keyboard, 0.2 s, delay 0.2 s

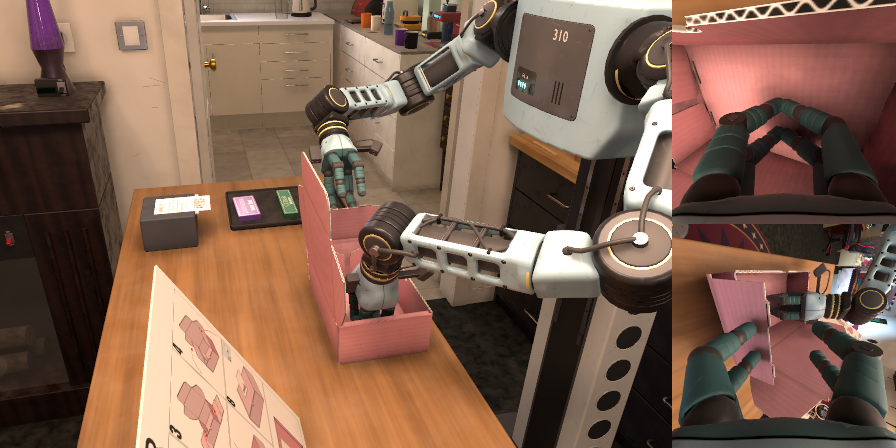R 27 411 903, 19 57 -80, 13 -82 -56, 57, tips 18 -36 131, 19 37 131, -19 38 131, -19 -36 131. L 58 555 749, -9 92 37, 21 38 -90, 0, tips 18 2 128, 19 -6 131, -19 -6 131, -19 2 128. Base. Camera 570, 1 45 89, 100 -1 0

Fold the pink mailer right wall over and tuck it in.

R> a3 f23 w34 x7 thumb 0 -4 1 index 0 6 1 middle 0 6 1 ring 0 -7 1
